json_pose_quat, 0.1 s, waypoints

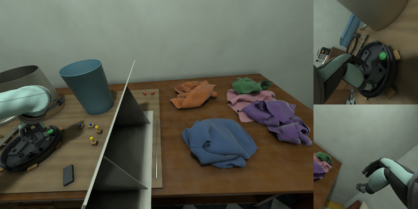R 474 -550 1168, 50 0 -87, 87 -1 50, 30, tips 13 18 104, 18 61 105, 3 61 105. L 381 559 864, -19 -5 -98, 23 -97 1, 42, tips 13 -11 105, 18 -66 105, 3 -66 106. Base. Camera 237 24 1236, 72 24 -65, 25 -96 -8
{"right": {"position": [0.474, -0.550, 1.168], "rotation": [0.183, 0.685, 0.681, 0.182], "gripper": 0.030, "thumb": [0.013, 0.018, 0.104], "index": [0.018, 0.061, 0.105], "middle": [0.003, 0.061, 0.105]}, "left": {"position": [0.381, 0.559, 0.864], "rotation": [0.015, 0.989, 0.113, -0.097], "gripper": 0.042, "thumb": [0.013, -0.011, 0.105], "index": [0.018, -0.066, 0.105], "middle": [0.003, -0.066, 0.106]}, "base": [0.000, 0.000, 0.000]}

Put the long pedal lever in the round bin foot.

{"right": {"position": [0.474, -0.549, 1.168], "rotation": [0.185, 0.685, 0.680, 0.183], "index": [0.018, 0.060, 0.105], "middle": [0.003, 0.060, 0.105]}, "left": {"position": [0.381, 0.559, 0.871], "thumb": [0.013, -0.010, 0.105], "index": [0.018, -0.070, 0.106], "middle": [0.004, -0.061, 0.103]}, "base": [-0.001, 0.000, -0.001]}
